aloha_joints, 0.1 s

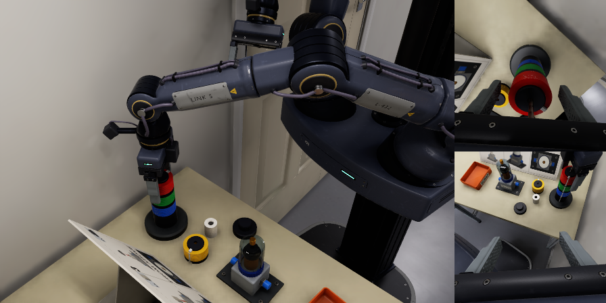R joints 10 -31 -2 146 15 38 -65, 275 -194 1098, 48 38 -79, 62 -78 0, 86. L joints -34 78 3 43 -20 72 1, 548 -157 944, 0 0 -100, -68 -73 0, 86. Torso joints 587. Base. Camera 822 477 1622, -44 -61 -66, -82 58 1
[-0.596, 1.368, 0.057, 0.750, -0.355, 1.254, 0.013, 0.78, 0.167, -0.535, -0.038, 2.553, 0.267, 0.663, -1.139, 0.78, 0.587, 0.000, 0.000, 0.000]

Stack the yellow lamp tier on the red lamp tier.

[-0.598, 1.359, 0.058, 0.750, -0.353, 1.264, 0.013, 0.78, 0.166, -0.535, -0.038, 2.554, 0.267, 0.663, -1.140, 0.78, 0.587, 0.000, 0.000, 0.000]
